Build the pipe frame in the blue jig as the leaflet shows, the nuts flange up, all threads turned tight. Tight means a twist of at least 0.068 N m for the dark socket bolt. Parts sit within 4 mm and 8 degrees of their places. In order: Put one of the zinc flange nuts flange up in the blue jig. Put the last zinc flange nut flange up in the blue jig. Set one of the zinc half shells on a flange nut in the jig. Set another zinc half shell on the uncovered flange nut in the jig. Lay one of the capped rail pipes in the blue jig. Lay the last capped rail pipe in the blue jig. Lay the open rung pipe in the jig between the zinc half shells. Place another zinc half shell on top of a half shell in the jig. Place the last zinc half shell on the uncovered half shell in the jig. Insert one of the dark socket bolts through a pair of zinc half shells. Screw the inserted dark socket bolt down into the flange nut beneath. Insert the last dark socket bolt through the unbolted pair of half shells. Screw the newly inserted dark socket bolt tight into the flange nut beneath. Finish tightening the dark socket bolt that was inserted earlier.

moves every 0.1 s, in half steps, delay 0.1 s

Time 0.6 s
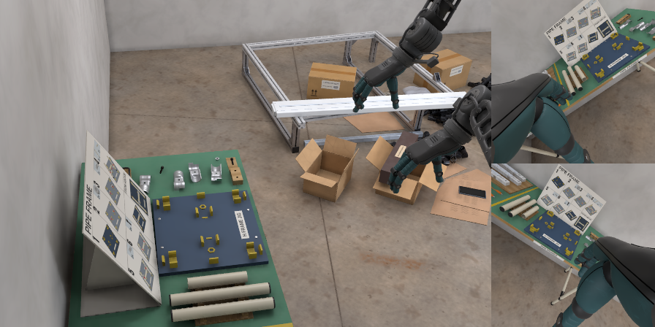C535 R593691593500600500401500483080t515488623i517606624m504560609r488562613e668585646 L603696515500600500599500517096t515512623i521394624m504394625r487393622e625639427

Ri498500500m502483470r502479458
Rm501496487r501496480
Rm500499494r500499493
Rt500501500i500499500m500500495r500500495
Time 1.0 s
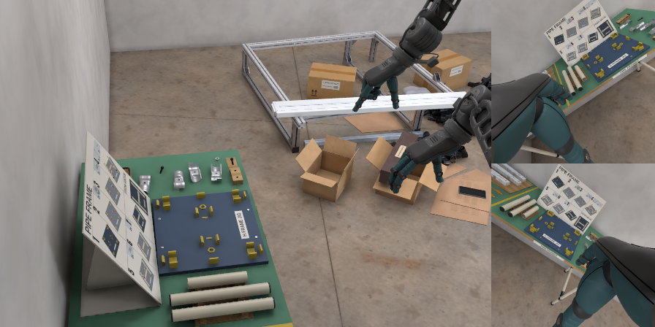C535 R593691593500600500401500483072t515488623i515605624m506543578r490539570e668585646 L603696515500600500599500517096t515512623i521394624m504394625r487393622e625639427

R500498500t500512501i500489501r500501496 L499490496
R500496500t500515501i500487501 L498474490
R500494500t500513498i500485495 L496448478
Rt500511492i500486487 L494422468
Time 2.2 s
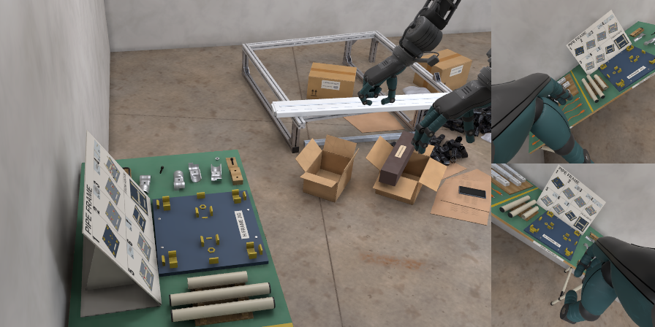C535 R593691593500600500401500483013t517527606i518566607m506544574r490540566e669584645 L606651492500600500599500517096t515512623i521394624m504394625r487393622e638613405

Rt500499500i500499500m500500501r501500500 L534412431e567452441
Rt501502501m500500501r500500501 L538416430e567470443
Ri500500501m500500501r500500501 L544420427
Rt500506498i501494498m500500498r499500498 L548422426e584472446
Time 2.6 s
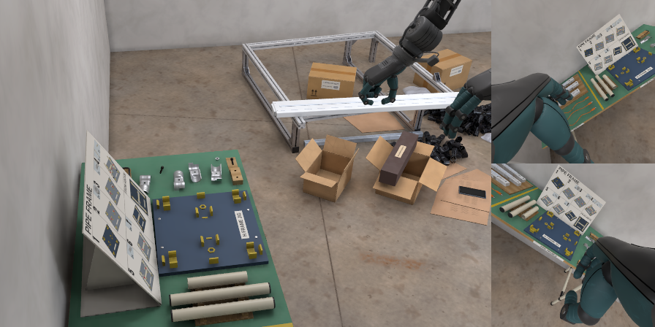C535 R593690593500600500401500483012t518527607i518565607m506543574r490540566e669584645 L613633477500600500599500517096t515512623i521394624m504394625r487393622e652606393

Rt500501500i500500501m500501500r499500500 L551428424e594474447
Rt500501500m500500501r500500501 L553430423500500500500e593486453
Rt500499501 L557434423
L562438424
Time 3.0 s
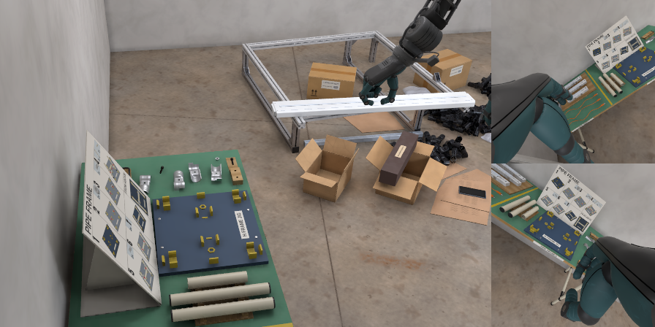C535 R593691593500600500401500483010t518529606i518564608m506544574r490540566e669584645 L624619462500600500599500517096t515512623i521394624m504394625r487393622e670603383

L562442424
L558446427
L546456441
L533470458
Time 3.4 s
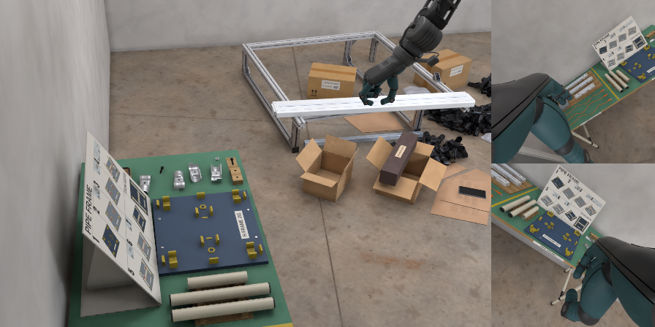C535 R593691593500600500401500483010t518529606i518564608m506543575r490540567e669584645 L637607447500600500599500516096t515512623i521394624m504394625r487393622e686607377

L518484476
hold
L502498500
hold
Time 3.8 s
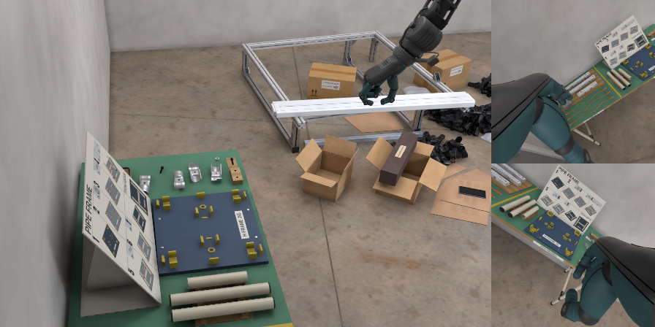C535 R593691593500600500401500483010t518529606i518564608m506543575r490540567e669584645 L638606445500600500599500517096t515512623i521394624m504394625r487393622e688608376

hold
B501500500
B505500500
B514500500
B525500500
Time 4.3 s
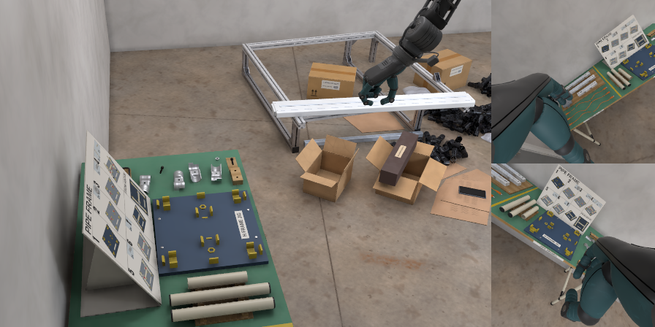C535 R593691593500600500401500483010t518529606i518564608m506543575r490540567e667584645 L637606444500600500599500517096t515512623i521394624m504394625r487393622e686607376

B535501500
B544501500
B552501501
B559501501
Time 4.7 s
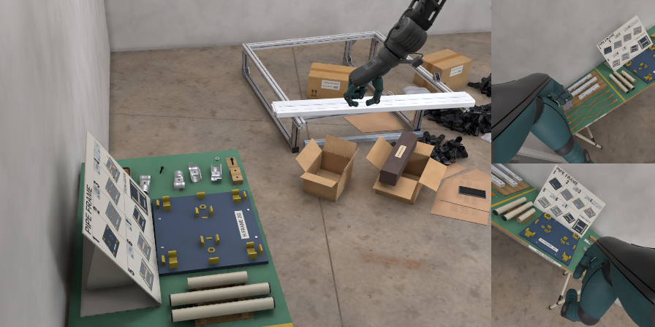C535 R578691590500600500401500483010t518529606i518564608m506543575r490540567e650584642 L623606442500600500599500517096t515512623i521394624m504394625r487393622e670607373

B565501500
B570500500
R498500500 B573501500
B574501501
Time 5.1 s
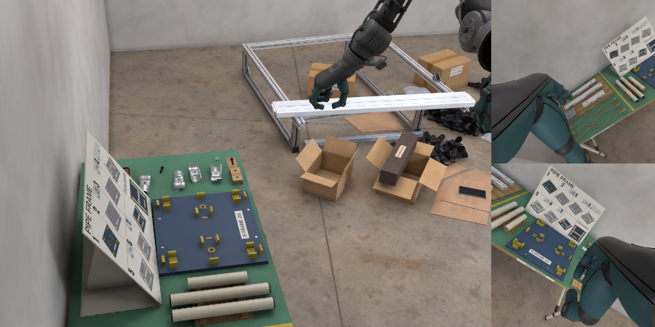C535 R547690585500600500401500483010t518529606i518564608m506543575r490540567e623584637 L593606436500600500599500517096t515512623i521394624m504394625r487393622e643607368

B574501501
B573501501
B571501500
B566500500
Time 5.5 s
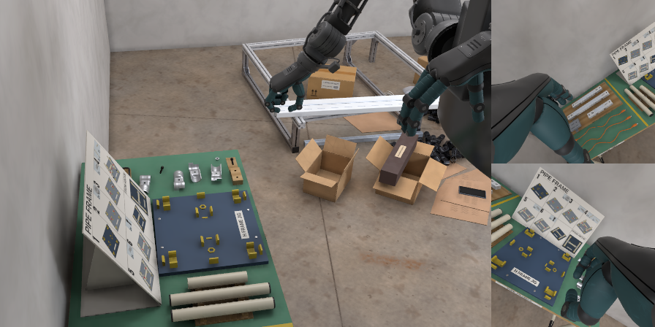C535 R522691579500600500401500483010t518529606i518564608m506543575r490540567e593584631 L567606431500600500599500517096t515512623i521394624m504394625r487393622e614607362

B561500500
B554501500
B547501500
B538500501
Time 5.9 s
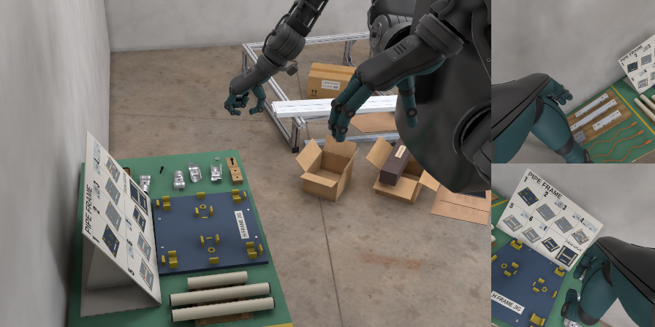C535 R495691574500600500401500483010t518529606i518564608m506543575r490540567e571584627 L541606426500600500599500517096t515512623i521394624m504394625r487393622e591607358

B528500501
B518501500
B508500500
hold
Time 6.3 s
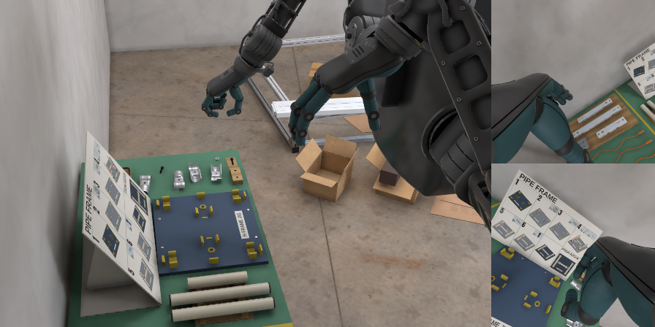C535 R487691573500600500401500483010t518529606i518565608m506543575r490540567e562584625 L533606424500600500599500517096t515512623i521394624m504394625r487393622e583607357

hold
hold
hold
hold
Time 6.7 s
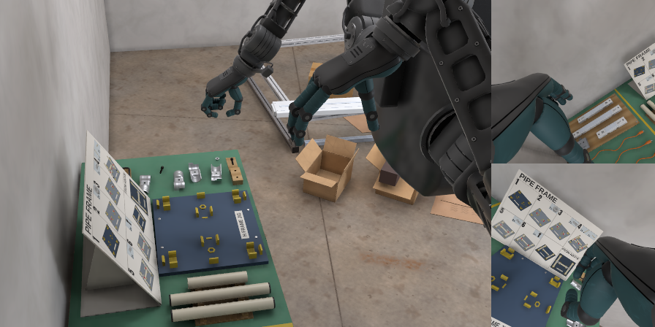C535 R488691573500600500401500483010t518529606i518565608m506543575r490540567e563584626 L533606425500600500599500517096t515512623i521394624m504394625r487393622e584607357

hold
hold
hold
R498500498500498500500
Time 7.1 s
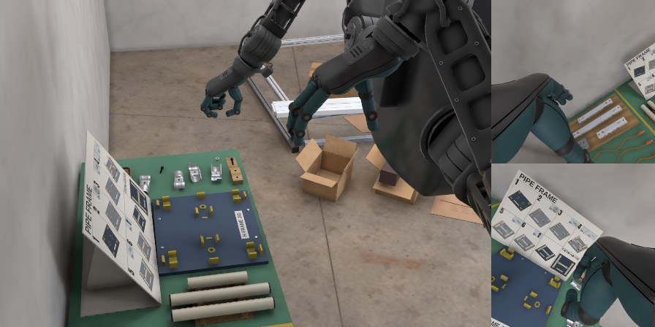C535 R487691573500600500401500483010t518529606i518565608m506543575r490540567e563584626 L533606425500600500599500517096t515512623i521394624m504394625r487393622e583607357

R493500493502496502500
R486502488503492504500e490520510
R481502483503490504500e486530515
R476500478503488504500e483536517
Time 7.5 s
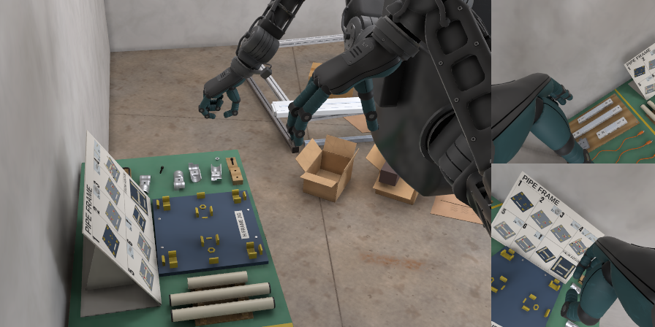C535 R485691571498600501402498478010t518529606i518565608m506543575r490540567e561587627 L533606425500600500599500517096t515512623i521394624m504394625r487393622e583607357

R471500473505486505500e479544520
R464498470505482507500e475552519
R462496468506482509500e475562519
R458494469506482509500e477570520
